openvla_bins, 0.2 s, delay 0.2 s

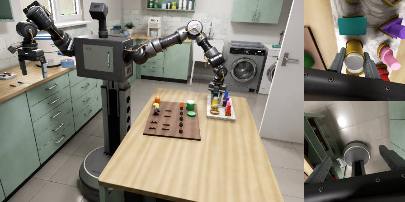R -572 -131 1104, -3 92 40, -96 -15 25, 110. L 426 0 1514, -3 92 40, 88 22 -43, 39. Base. Camera 665, 3 -92 -40

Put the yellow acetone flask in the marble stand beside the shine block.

128 128 128 128 128 128 255 128 128 128 128 128 128 121 128 128 128
